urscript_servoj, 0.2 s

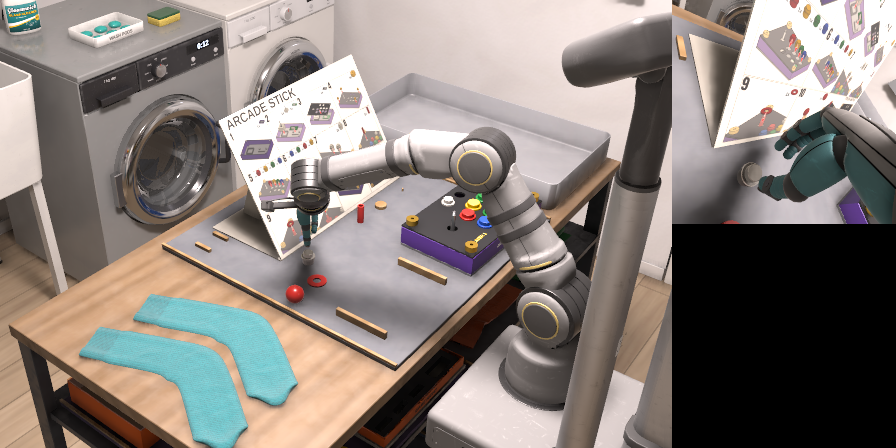R joints 5 31 19 87 -53 60 93, 575 -3 77, 0 0 -100, 56 -83 0, 32, tips 12 17 105, 18 62 106, 3 62 105. Torso joints 499. Base. Camera -305 1063 1023, 50 -66 -55, -79 -61 1
servoj([0.0829, 0.5349, 0.3378, 1.5146, -0.9179, 1.0391, 1.6212])
rq_move(153)
set_thumb([0.012, 0.017, 0.105])
set_index([0.018, 0.062, 0.106])
set_middle([0.003, 0.062, 0.105])
set_torso([0.499])
set_base([0.000, 0.000, 0.0000])

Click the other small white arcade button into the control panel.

servoj([0.0696, 0.5662, 0.3192, 1.5387, -0.9462, 1.0001, 1.6690])
rq_move(152)
set_thumb([0.013, 0.017, 0.105])
